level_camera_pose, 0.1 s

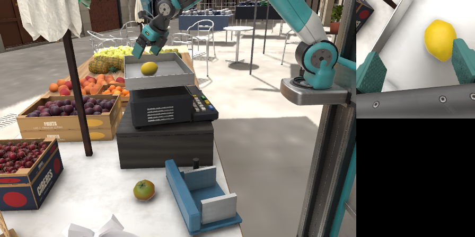R -128 200 1054, -49 83 26, 55 7 83, 94. Camera 653, -1 42 91, 100 3 0
R468550514451583526555507583094

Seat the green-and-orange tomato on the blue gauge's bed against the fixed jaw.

R468546501448584518560521577094
